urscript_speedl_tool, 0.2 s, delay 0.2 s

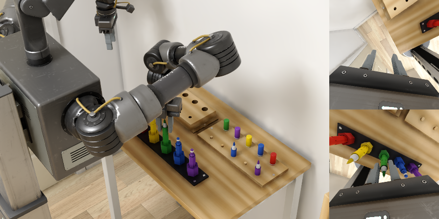R -54 1205 1369, 0 100 0, 97 0 -24, 25. L -248 1085 1720, 1 100 0, -11 0 -99, 45. Base. Camera 1316, -3 64 77, 100 5 0

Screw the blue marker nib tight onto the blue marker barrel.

speedl(in_tool([-0.001, -0.002, 0.000, 0.00, 0.00, 0.00]), a=5) # right
rq_move(179) # right
speedl(in_tool([0.000, 0.000, 0.000, 0.00, 0.00, 0.00]), a=5) # left
rq_move(151) # left
set_base([0.000, 0.000, 0.00])
